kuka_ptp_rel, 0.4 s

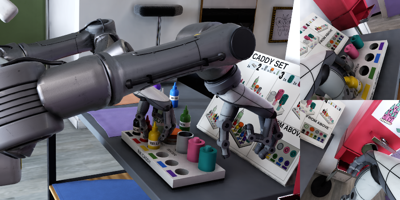R joints 58 122 -46 103 -75 65 -158, 467 -527 184, 0 0 -100, 97 -26 0, 56, tips 13 15 134, 25 86 135, 7 87 135, -11 44 71. L joints 100 30 -74 127 63 -78 85, 472 -152 67, 2 0 -100, -79 61 -1, 25, tips 15 -29 134, 26 -70 135, 6 -71 135, -11 -47 60. Torso joints 486. Base. Camera -56 -1136 525, 44 85 -31, 90 -44 6

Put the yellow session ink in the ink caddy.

R: GRIP(56.0)
L: GRIP(24.7)
L: SET_thumb({thumb_x -1.0, thumb_y 17.4, thumb_z 3.9})
L: SET_index({index_x 2.2, index_y -9.5, index_z 2.4})
L: SET_middle({middle_x -0.4, middle_y -8.9, middle_z 3.3})
